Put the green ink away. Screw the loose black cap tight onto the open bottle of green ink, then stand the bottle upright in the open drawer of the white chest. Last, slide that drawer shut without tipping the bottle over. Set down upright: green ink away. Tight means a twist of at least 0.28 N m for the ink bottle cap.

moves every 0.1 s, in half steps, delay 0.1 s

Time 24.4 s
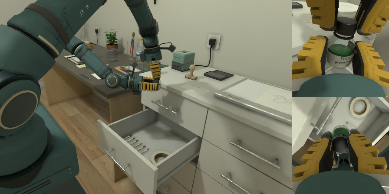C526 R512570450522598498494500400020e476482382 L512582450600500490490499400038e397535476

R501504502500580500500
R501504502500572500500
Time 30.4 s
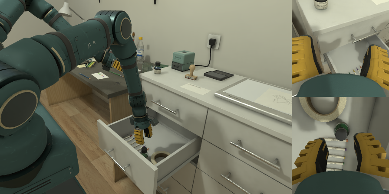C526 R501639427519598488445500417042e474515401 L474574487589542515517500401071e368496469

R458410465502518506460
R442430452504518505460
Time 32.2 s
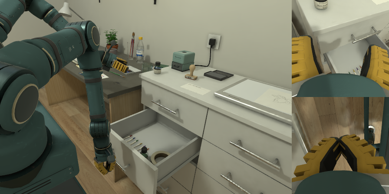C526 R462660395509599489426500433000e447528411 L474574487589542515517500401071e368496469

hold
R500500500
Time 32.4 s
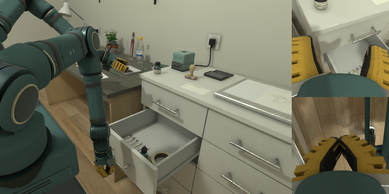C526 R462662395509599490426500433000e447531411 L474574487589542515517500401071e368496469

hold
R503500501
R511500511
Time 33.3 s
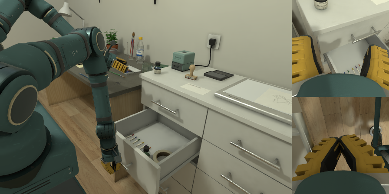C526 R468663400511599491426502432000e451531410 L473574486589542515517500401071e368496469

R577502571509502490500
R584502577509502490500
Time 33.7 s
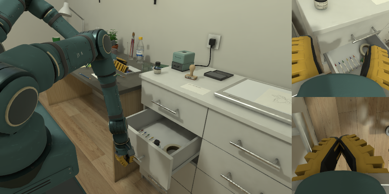C526 R482664413517598496426510433000e457533409 L473574486589542515517500401071e368496469

R581502576511502489500
R584502577511502489500
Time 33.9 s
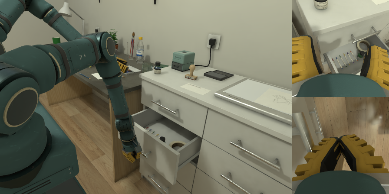C526 R489664419520598499427515433000e460535409 L473574486589542515517500401071e368496469

R584502577510500492500
R580502574510500492500e544536485
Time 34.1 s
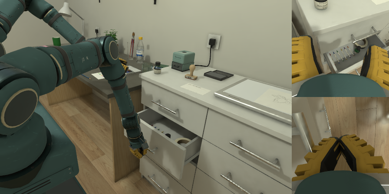C526 R499664429525597503428521434000e463538408 L473574486589542515517500401071e368496469

R578502573511502489500e543540483
R570502565509502490500e531542486
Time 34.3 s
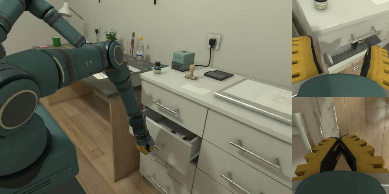C526 R507665435528596506428525435000e467541406 L473574486589542515517500401071e368496469

R558500555508500493500e526534485
R544500541e521530488
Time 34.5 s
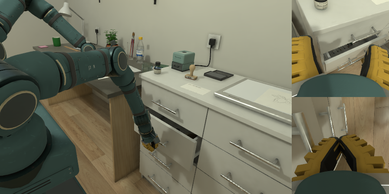C526 R512665440530595508429528436000e470545405 L473574486589542515517500401071e368496469

R534500532504500499500e521524488
R528498528e521520488
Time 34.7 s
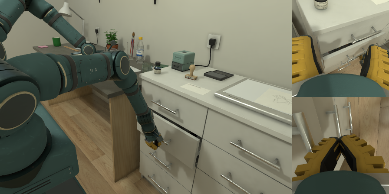C526 R517665445532594510430530436000e472548403 L473574486589542515517500401071e368496469

R525498525
R525498527
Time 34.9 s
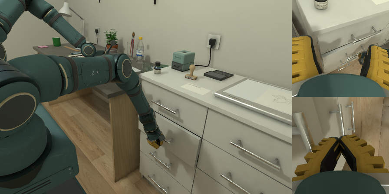C526 R519665446532594510430531436000e474550402 L473574486589542515517500401071e368496469

R525498525
R515498516
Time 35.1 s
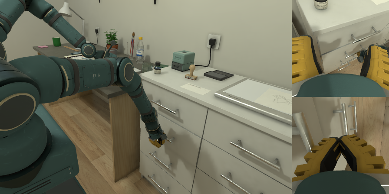C526 R521665448532594510430531436000e476552401 L474574486589542515517500401071e368496469

hold
hold
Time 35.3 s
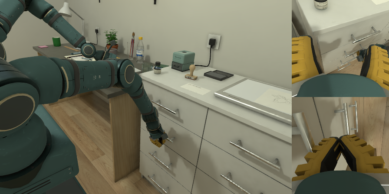C526 R522665449532594510430531436000e477553400 L473574486589542515517500401071e368496469

hold
R495494498
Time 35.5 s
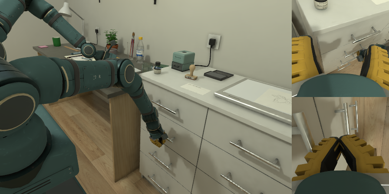C526 R522665449532594510430531436000e477553401 L473574486589542515517500401071e368496469

R482490486
R461482466
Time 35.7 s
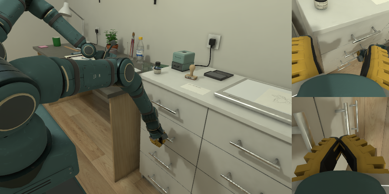C526 R522665449532594511430531436000e476552401 L474574487589542515517500401071e368496469

R446474450498502501540
R438460445500502500540
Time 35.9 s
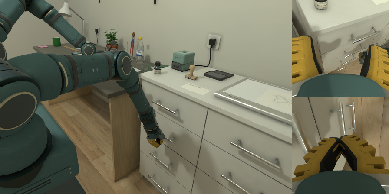C526 R519663446532594511430531436000e474548403 L474574487589542515517500401071e368496469

R440452446500500500540
R444446449500500500540
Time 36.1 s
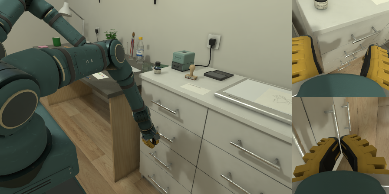C526 R511658439532594511429531437012e468540406 L474574487589542515517500401071e368496469

R450448455498500501540
R463458465498500501540
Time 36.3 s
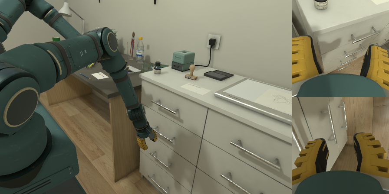C526 R505652434532594511430532436048e462532408 L474574487589542515517500401071e368496469

R476472477498500501528
R489486489
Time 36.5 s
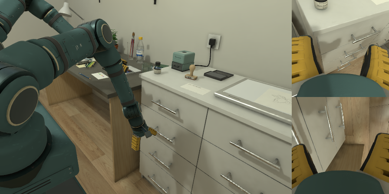C526 R502648431532594511430531436086e458526408 L474574487589542515517500401071e368496469

hold
R500500500
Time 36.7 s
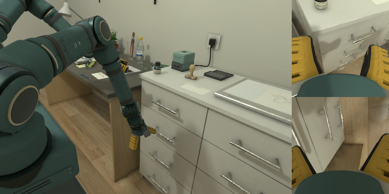C526 R501647430532594510429531436087e456524408 L474574487589542515517500401071e368496469

hold
hold
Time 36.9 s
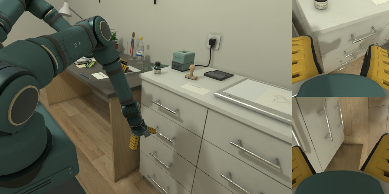C526 R501647430532594510429531436087e456524408 L474574487589542515517500401071e368496469

hold
hold
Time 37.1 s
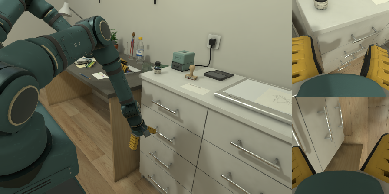C526 R501647430532594510429531436087e456523408 L474574487589542515517500401071e368496469

hold
hold
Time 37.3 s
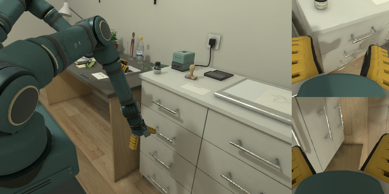C526 R501647430532594510429531436087e456523408 L474574487589542515517500401071e368496469

hold
